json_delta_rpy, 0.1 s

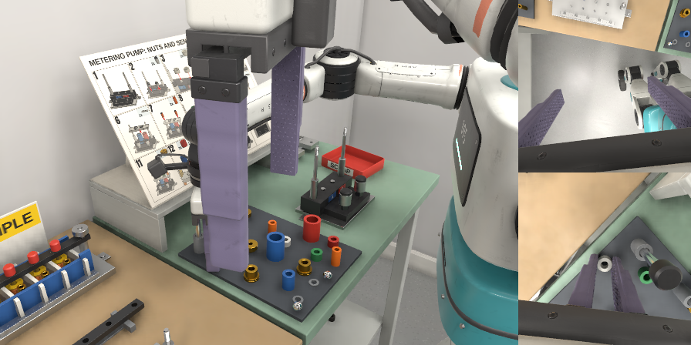R 516 12 23, 0 0 -100, 30 -96 0, 21. L 330 320 366, 0 0 -100, 0 -100 0, 128. Base. Camera 240 609 549, 27 -84 -47, -95 -31 0

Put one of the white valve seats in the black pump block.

{"right": {"position": {"x": 0.1, "y": -0.2, "z": 7.7}, "grip": 0.00}}
